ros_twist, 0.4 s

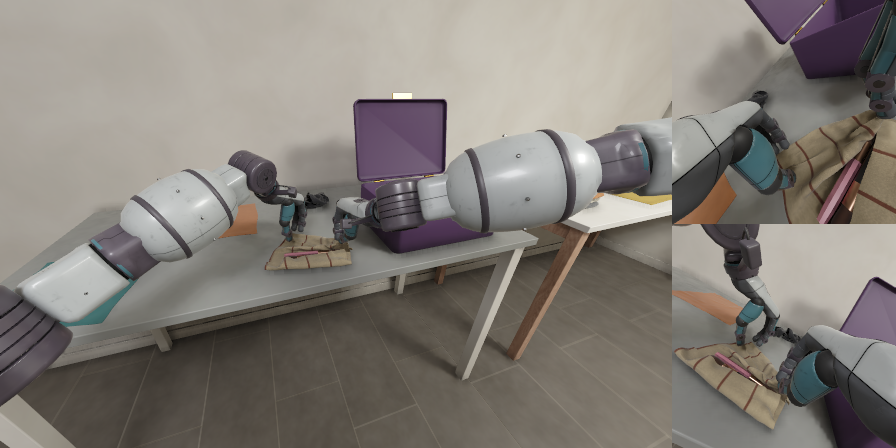R 817 -198 871, 34 12 -93, 94 3 35, 0, tips 22 56 150, 30 68 153, 7 66 152. L 947 -81 841, 3 -2 -100, -82 58 -4, 38, tips 21 -29 153, 30 -87 155, 5 -87 155. Base. Head -16 28. Camera 279 -25 1212, 85 -24 -47, -28 -96 0

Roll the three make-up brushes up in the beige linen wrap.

right_twist: {linear: {x: 0.000, y: 0.000, z: 0.000}, angular: {x: 0.00, y: 0.00, z: 0.00}}
right_gripper: {position: 0.000}
right_thumb: {thumb_x: 0.000, thumb_y: 0.000, thumb_z: 0.000}
right_index: {index_x: 0.000, index_y: 0.000, index_z: 0.000}
right_middle: {middle_x: 0.000, middle_y: 0.000, middle_z: 0.000}
left_twist: {linear: {x: -0.001, y: 0.000, z: -0.024}, angular: {x: 0.00, y: 0.00, z: 0.00}}
left_gripper: {position: 0.038}
left_thumb: {thumb_x: 0.000, thumb_y: 0.000, thumb_z: 0.000}
left_index: {index_x: 0.000, index_y: 0.000, index_z: 0.000}
left_middle: {middle_x: 0.000, middle_y: 0.000, middle_z: 0.000}
cmd_vel: {linear: {x: 0.000, y: 0.000}, angular: {z: 0.000}}
head: {pan: 0.00, tilt: 0.00}
